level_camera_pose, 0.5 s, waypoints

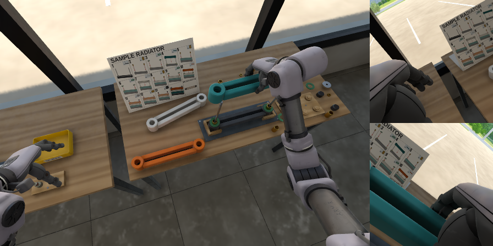R 256 538 424, 0 100 0, -31 0 95, 50, tips 14 14 124, 23 79 125, 5 79 125, -12 43 56, -28 40 51. L -383 538 123, 19 98 6, 30 0 -95, 96, tips 15 12 123, 26 -105 124, 5 -106 125, -16 -106 122, -40 -102 103. Base. Head -17 64. Camera 873, 0 90 44, 100 0 0
R564635356500600500469500595050t500500500i500500500m500500500r500500500l500500500 L404634281519598506530500405096t500500500i500500500m500500500r500500500l500500500 B500500500 E500500

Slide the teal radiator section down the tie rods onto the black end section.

R564634356500600500469500595036t505532492i499483497m500483495l500499501 B503474500
